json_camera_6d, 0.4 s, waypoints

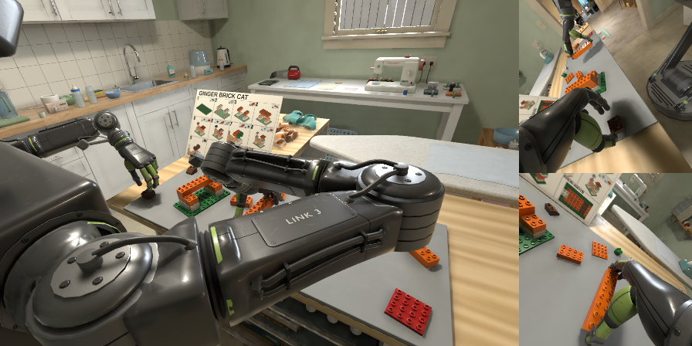R -12 100 650, 5 86 50, 58 -43 69, 96, tips 15 -23 118, 21 115 119, 4 115 120, -12 109 121, -28 106 101. L -379 38 831, 8 86 50, -88 -17 44, 46, tips 15 -16 124, 24 -77 125, 6 -77 125, -10 -40 66, -21 -39 59. Base. Camera 490, -6 -86 -51
{"right": {"position": [-0.012, 0.100, 0.650], "rotation": [-0.814, -0.253, 0.523, 0.579, -0.435, 0.690], "gripper": 0.096, "thumb": [0.015, -0.023, 0.118], "index": [0.021, 0.115, 0.119], "middle": [0.004, 0.115, 0.120], "ring": [-0.012, 0.109, 0.121], "little": [-0.028, 0.106, 0.101]}, "left": {"position": [-0.379, 0.038, 0.831], "rotation": [-0.466, 0.477, -0.745, -0.881, -0.170, 0.442], "gripper": 0.046, "thumb": [0.015, -0.016, 0.124], "index": [0.024, -0.077, 0.125], "middle": [0.006, -0.077, 0.125], "ring": [-0.010, -0.040, 0.066], "little": [-0.021, -0.039, 0.059]}, "base": [0.000, 0.000, 0.000]}

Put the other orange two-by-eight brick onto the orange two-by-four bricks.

{"right": {"position": [-0.093, 0.065, 0.699], "rotation": [-0.813, -0.256, 0.523, 0.580, -0.435, 0.689], "gripper": 0.096, "thumb": [0.013, -0.010, 0.121], "index": [0.021, 0.100, 0.124], "middle": [0.005, 0.105, 0.123], "ring": [-0.012, 0.109, 0.121], "little": [-0.028, 0.106, 0.101]}, "left": {"position": [-0.379, 0.037, 0.830], "rotation": [-0.465, 0.478, -0.745, -0.881, -0.168, 0.442], "gripper": 0.046, "thumb": [0.015, -0.016, 0.124], "index": [0.024, -0.077, 0.125], "middle": [0.005, -0.077, 0.126], "ring": [-0.010, -0.040, 0.065], "little": [-0.021, -0.040, 0.058]}, "base": [0.000, 0.001, 0.001]}
